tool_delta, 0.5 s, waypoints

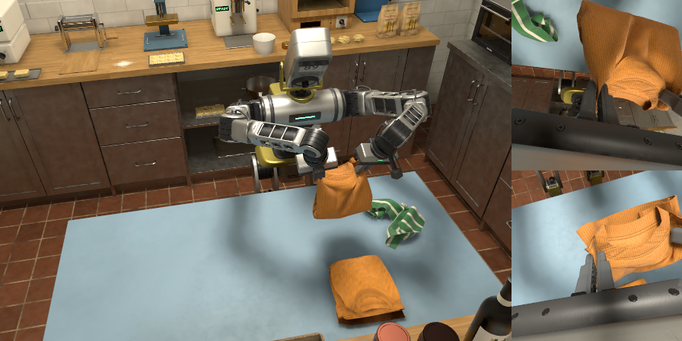R 166 833 1028, 14 88 45, 98 -19 7, 4. L 298 832 1051, -28 88 38, -95 -20 -25, 5. Base. Camera 1932, -2 62 79, 100 2 0

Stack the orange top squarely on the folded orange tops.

R532454567478465555498 L532542555522509564499
